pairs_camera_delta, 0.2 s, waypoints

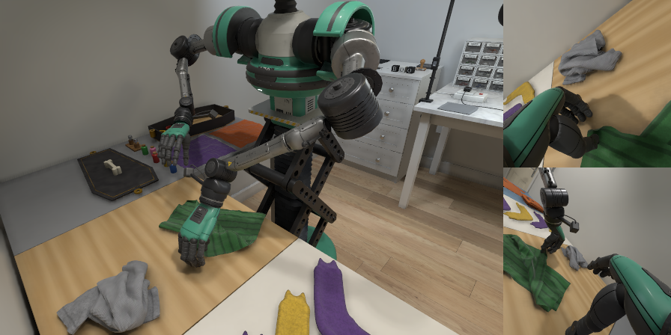R -231 -18 932, -2 100 1, -12 0 -99, 96, tips 15 -12 123, 21 106 124, 4 106 125, -13 107 122, -28 104 102. L -137 217 739, 5 87 49, 58 -43 70, 30, tips 15 -24 124, 21 -69 125, 4 -70 125, -12 -70 122, -28 -72 109. Base. Camera 1330, -5 -87 -50

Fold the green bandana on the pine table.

R: position x=+0 y=+0 z=+0 thumb thumb_x=+0 thumb_y=+0 thumb_z=+0 index index_x=+0 index_y=+0 index_z=+1 middle middle_x=+0 middle_y=+0 middle_z=+0 ring ring_x=+0 ring_y=+0 ring_z=+0 little little_x=+0 little_y=+1 little_z=+0 | L: position x=+0 y=+4 z=+2 rotation rx=-0.1 ry=+0.0 rz=+0.0 grip=-1 thumb thumb_x=+0 thumb_y=+0 thumb_z=+0 index index_x=+0 index_y=+0 index_z=+0 middle middle_x=+0 middle_y=+0 middle_z=+0 ring ring_x=+0 ring_y=+1 ring_z=+0 little little_x=+0 little_y=-1 little_z=+1 | base forward=+0 left=+0 turn_left=+0.0
